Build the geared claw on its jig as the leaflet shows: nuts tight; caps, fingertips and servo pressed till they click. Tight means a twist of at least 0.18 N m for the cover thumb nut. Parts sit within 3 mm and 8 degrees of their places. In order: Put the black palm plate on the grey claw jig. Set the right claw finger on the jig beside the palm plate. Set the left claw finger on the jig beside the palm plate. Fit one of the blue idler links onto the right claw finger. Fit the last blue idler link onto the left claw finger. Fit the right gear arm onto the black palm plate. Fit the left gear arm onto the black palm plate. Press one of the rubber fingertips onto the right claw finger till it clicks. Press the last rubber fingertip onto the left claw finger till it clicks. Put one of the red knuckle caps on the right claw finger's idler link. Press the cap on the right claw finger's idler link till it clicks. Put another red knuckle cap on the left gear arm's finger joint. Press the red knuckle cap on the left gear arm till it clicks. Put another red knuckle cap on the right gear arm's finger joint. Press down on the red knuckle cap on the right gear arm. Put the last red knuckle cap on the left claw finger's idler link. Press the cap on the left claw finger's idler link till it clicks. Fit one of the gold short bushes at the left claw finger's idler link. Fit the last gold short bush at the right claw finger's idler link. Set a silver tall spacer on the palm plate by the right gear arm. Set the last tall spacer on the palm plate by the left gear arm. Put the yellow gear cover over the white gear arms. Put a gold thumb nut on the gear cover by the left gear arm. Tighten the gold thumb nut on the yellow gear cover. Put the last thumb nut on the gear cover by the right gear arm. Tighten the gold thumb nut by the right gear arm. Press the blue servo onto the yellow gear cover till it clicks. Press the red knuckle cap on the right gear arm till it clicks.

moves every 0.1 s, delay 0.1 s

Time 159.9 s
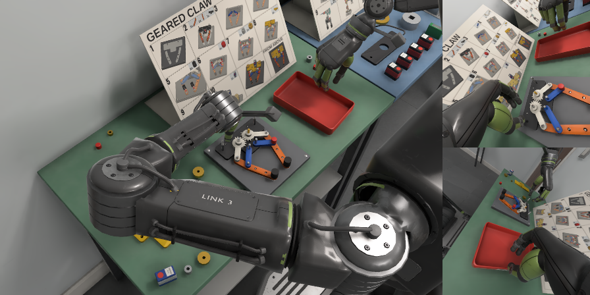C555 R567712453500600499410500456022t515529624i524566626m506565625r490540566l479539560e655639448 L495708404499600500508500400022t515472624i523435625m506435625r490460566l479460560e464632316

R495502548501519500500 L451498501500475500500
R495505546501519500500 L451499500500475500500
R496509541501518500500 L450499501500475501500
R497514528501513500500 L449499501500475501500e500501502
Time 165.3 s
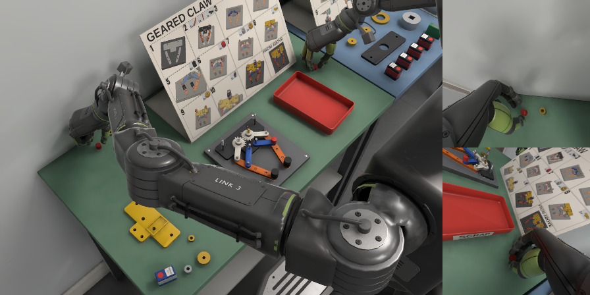C555 R564725478499600501400499491008t515534625i524557626m507557626r490540566l479539560e647643451 L418720406500600499600500491022t515472624i523435625m506435625r490460566l479460560e472647336

Rt501509497i498496498m500496498r500500497l501500497
hold
Rr500500497l501501497
Rr500500497l501500497
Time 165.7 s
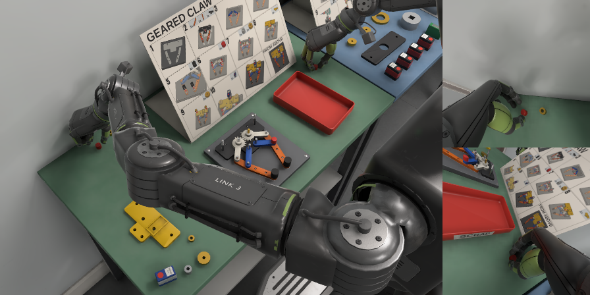C555 R564726478500600501400500491007t515534624i523557625m507556625r490540563l479539557e647643451 L418720406500600499600500491022t515472624i523435625m506435625r490460566l479460560e472647336

hold
Rt501509498r500500497l500500498
hold
R500499499r500501497l500501498
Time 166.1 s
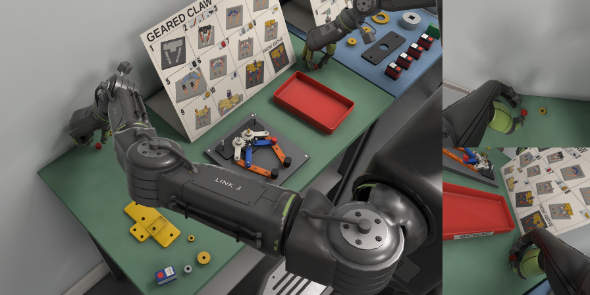C555 R564726478500600501400500491007t515535624i523557625m507556625r491540559l479539554e647643451 L418720406500600499600500491022t515472624i523435625m506435625r490460566l479460560e472647336

R500488498
R498474496
R494462490500502500500m499496498r499501499l500501499
R489459480500504500500
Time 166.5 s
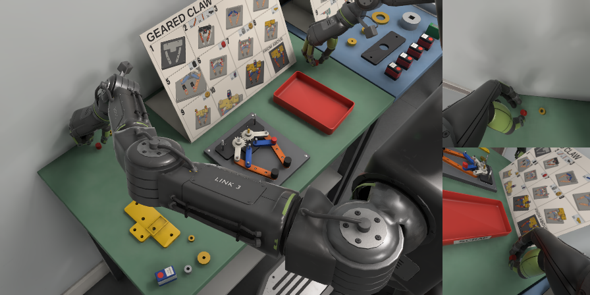C555 R563716476500600500400500492007t515535624i523557625m507556625r490541557l479540552e650640450 L418720406500600499600500491022t515472624i523435625m506435625r490460566l479460560e472647335

R481470469500505500500
R475486460500506500500r500501499l500501499e493491504
R472496456500506500500
R471498455500506500500
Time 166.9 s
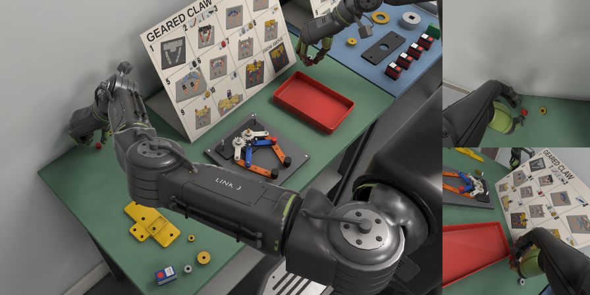C555 R553708460500600501400500501006t515535624i523557625m506556625r490542556l478542551e648636451 L418720406500600499600500491022t515472624i523435625m506435625r490460566l479460560e472647336

R473499455500507500500
R473498455501507500500
R472498455501507500500
R472499454500507501500
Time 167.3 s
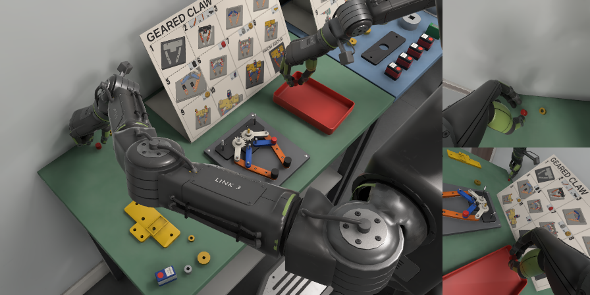C555 R541708440500600502401500511006t515535624i523557625m506556625r490542556l478542551e636638455 L418720406500600499600500491022t515472624i523435625m506435625r490460566l479460560e472647336

R473499455500507501500e457510506
R473499456501507500500
R473502457501507500500
R475507460500506500500
